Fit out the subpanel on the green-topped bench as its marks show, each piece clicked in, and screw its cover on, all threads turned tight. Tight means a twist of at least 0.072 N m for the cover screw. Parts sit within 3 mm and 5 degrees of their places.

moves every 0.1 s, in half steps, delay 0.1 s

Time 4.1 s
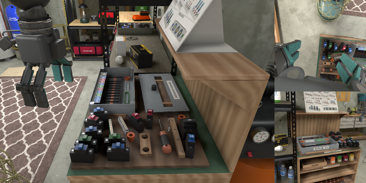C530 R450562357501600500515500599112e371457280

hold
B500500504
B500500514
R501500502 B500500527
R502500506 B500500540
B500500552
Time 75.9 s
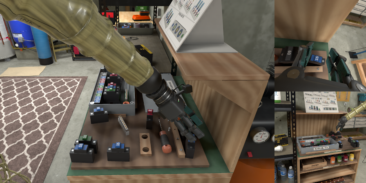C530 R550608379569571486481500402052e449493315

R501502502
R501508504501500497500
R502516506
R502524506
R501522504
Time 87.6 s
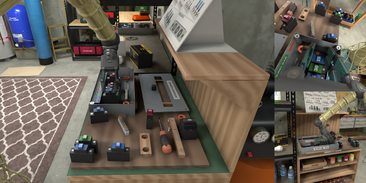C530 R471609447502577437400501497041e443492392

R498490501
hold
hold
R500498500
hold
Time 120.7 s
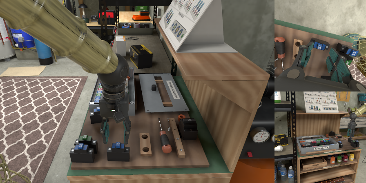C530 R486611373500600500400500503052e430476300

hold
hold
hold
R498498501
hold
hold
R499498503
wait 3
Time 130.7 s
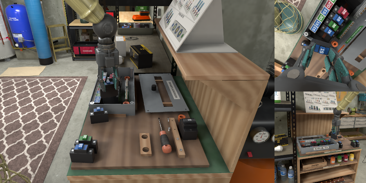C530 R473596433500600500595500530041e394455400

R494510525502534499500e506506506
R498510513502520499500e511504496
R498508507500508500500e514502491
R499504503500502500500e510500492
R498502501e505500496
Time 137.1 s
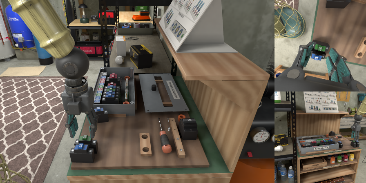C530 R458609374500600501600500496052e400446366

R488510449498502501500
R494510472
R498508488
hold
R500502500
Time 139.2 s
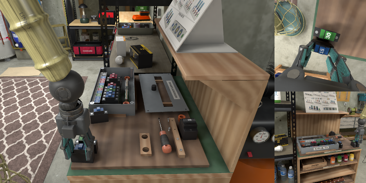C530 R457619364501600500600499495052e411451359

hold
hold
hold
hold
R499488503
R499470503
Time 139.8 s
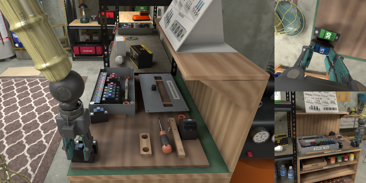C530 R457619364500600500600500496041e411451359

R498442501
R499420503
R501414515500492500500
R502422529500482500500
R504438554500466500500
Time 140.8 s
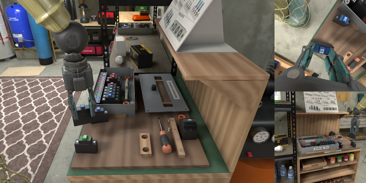C530 R459593383501600499593499536041e390441359

R508500599502436499500
R509500597503438501500
R509500597503438501500e547522500
R509500597502438499500e548524504
R509500597500438500500e548526510
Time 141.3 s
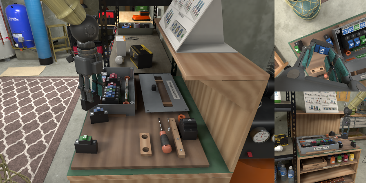C530 R462593411501600500553500585041e399445362

R508500599501438502500e550530514
R508500599503438501500e548532517
R509500597503438501500e549534519
R508500595502438499500e552536520
R508500595502438499500
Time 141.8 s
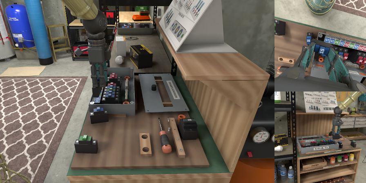C530 R464593438500600500497500600041e412453367

R509500597503438501500
R507502597501438502500
R509502597500438500500
R507500597502438499500
R507498597502438499500
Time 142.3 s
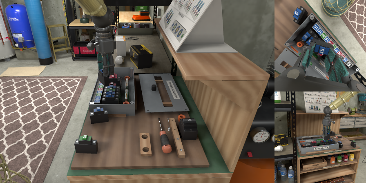C530 R467593463500600499442501581041e425465376

R508500595502440499500e542556540
R507502597503440501500
R509506597503438501500
R508508595500438500500
R507512591500442500500
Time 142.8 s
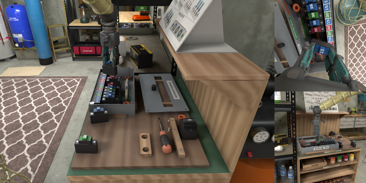C530 R469593490499600500407499536041e435480389

R505520575502454499500
R504526552502466499500
R501522527502480499500
R499514509
R498508501
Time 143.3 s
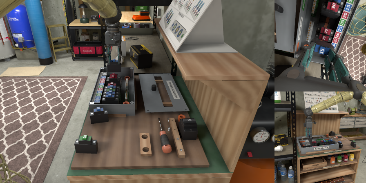C530 R471598507499600500400499498041e440494401

hold
hold
hold
hold
R496504499499498498500e504504499
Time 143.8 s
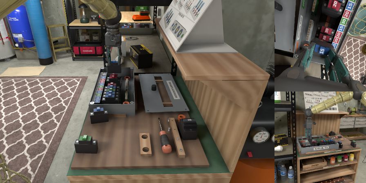C530 R470599507499600500400499498041e440494401

R492510501
R494524500
R496536499
R497548499
R500550500
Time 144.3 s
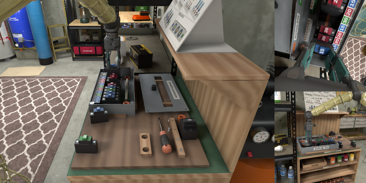C530 R469606507500600500400500497041e441496402

R500544500
R500532500
R500520500
R499512498
R500506500
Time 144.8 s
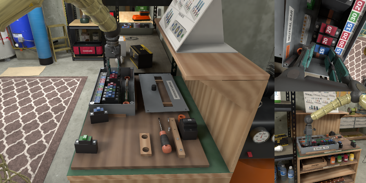C530 R469615507500600500400500497041e442501405

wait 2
R498508501
R498514501
R500524500
R500532500
R499534498
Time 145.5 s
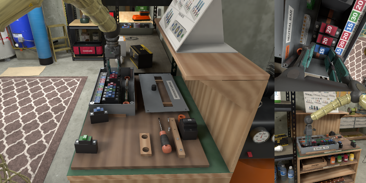C530 R469616507501600500400501497041e442501406

hold
R500526500e508512497
R500516500e507508495
R500506500
R500500500
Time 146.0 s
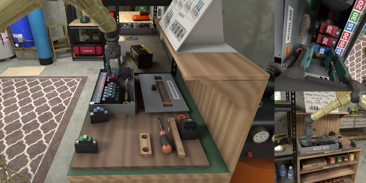C530 R469616507501600500400501497041e442502405

R500496500
hold
hold
R500496500500500500510
R500496500500500500507
hold
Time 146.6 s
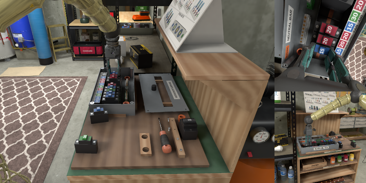C530 R469616507501600500400501497041e442501405

hold
hold
hold
hold
R498486501
R499474496500502500500
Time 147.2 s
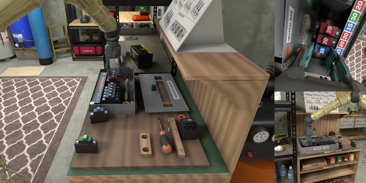C530 R469615507500600500400500497048e442501405

R498466482500512500500
R495468463500526500500
R495476438500542500500
R492486418500556500500e484442448
R491494408500562500500
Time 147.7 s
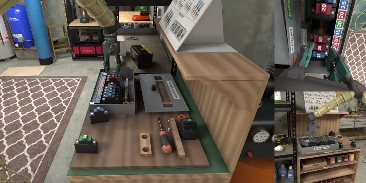C530 R468608497501600500402501521048e439492399

R492498405500564500500
R492498407500564500500
R491498408498566501504
R491498408498566501500e468450465
R492498407498564501500e468452465
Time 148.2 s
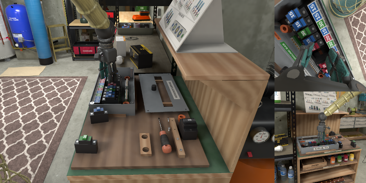C530 R466608472501600501432500573051e432475387

R492500407498564501500
R492500405498564501500
R490498406500564500500
R492498407500564500500
R492500407498564501500
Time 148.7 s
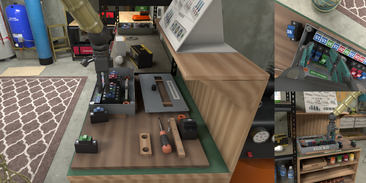C530 R464608446501600501486499599052e421463378

R492500407498566501500e462468482
R491498408498566501500
R490498406498564501500
R491500408498564501500
R491500410498564501500
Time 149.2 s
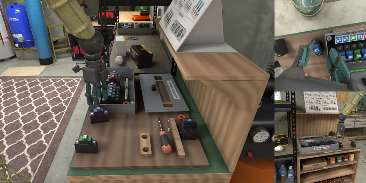C530 R462608421500600501546499589052e411454373

R492500407498564501500
R490500406498564501500e473482484
R491500408499564498500e476484485
R492502407498564501500
R493502409498564501500
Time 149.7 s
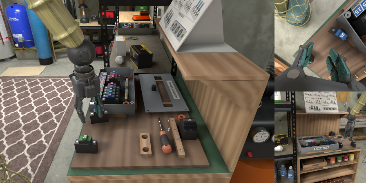C530 R460608396501600501588499547052e403448368

R492506412498562501500
R492508424497552499500
R494510443497540499500
R496510465498524501500
R498510484498512501500
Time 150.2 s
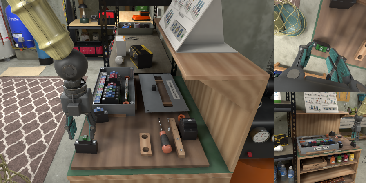C530 R458610375500600500600500500052e401447366

R499506496
R498502501
hold
R500500500
hold
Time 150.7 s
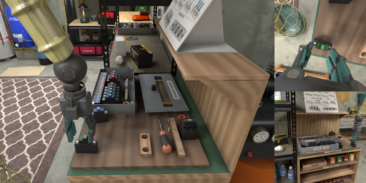C530 R458611374500600500600500497052e402447367

hold
hold
R503504501
R504512501502500499500
R504522501502498499500
R502528499
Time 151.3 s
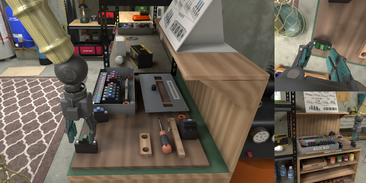C530 R458613374500600500600500498052e404448366

R500528500
R498522501
R498514501
R500508500
hold
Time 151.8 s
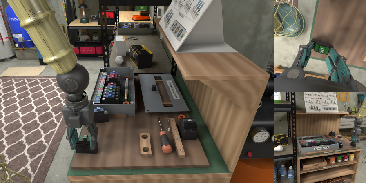C530 R459619374500600500600500498052e410452367

hold
R499498503500500500478
hold
R500500500
hold
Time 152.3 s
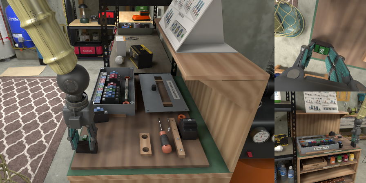C530 R459619374500600500600500498041e410452367

hold
hold
R498488501
R499472503e473484490
R501446508499494498500e452470485
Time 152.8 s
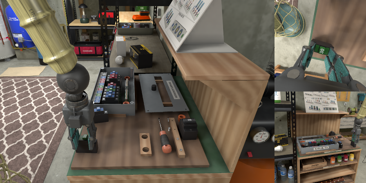C530 R459618374500600500600500498041e409451366

R502424518500484500500e436462487
R505416537500470500500e434464487
R506422553500456500500
R508442563500446500500
R508460569500440500500
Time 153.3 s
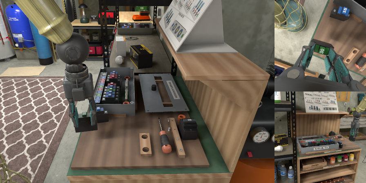C530 R460599383501600500597499525041e394443363

R509474573501438502500
R509482573501438502500
R509490573502438499500
R508496571502438499500e535514485
R508498571500438500500e541518485
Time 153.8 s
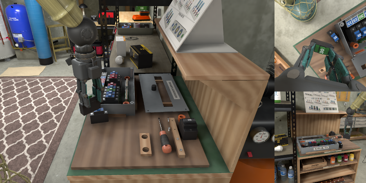C530 R462593403501600500567499574041e396443361

R508500571500440500500e542520492
R506500572503438501500e543522495
R507498574503438501500e544524497
R508500571500440500500e544526499
R508500571500440500500e547528502
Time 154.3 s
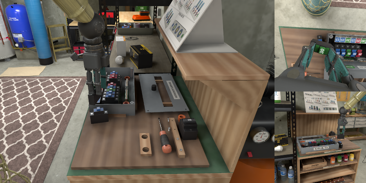C530 R464593422500600500515500599041e407449359

R507500574502438499500
R507500574502438499500
R506500572500438500500
R508498571501438502500
R508500569503440501500
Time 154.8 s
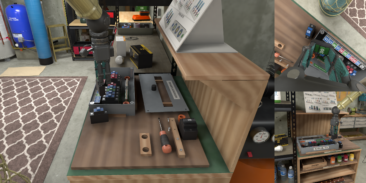C530 R466593442501600499458501591041e419457362

R508500571502438499500e548542510
R506500572500438500500
R507502574500438500500
R506504572502438499500
R506506572503438501500
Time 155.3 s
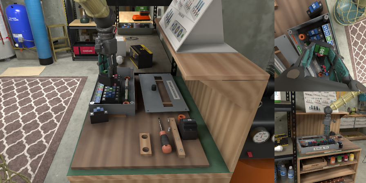C530 R469593461500600500415500552041e431468367

R506508570501440502500
R507512568500444500500e537552533
R506518557502452499500e532546529
R504522541502464499500e524536525
R501518521502480499500
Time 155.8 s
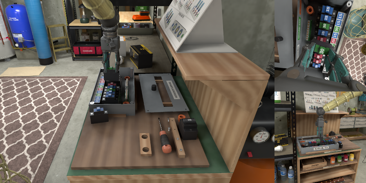C530 R471597478500600500400500504041e441481376

R501514508
R499506503500498500500
R498502501
hold
hold
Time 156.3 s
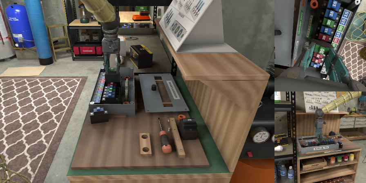C530 R471599480500600500400500497041e443484379

R500500500
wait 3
R496504499
R496512499499500498500
R496524499
R498536501
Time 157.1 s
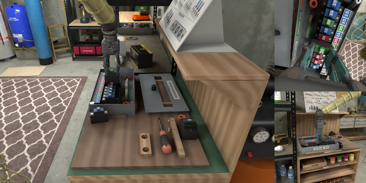C530 R470602480500600500400500498041e443485379

R500546500
R500550500
R497544499502500499500e512522509
R498532501
R499520498
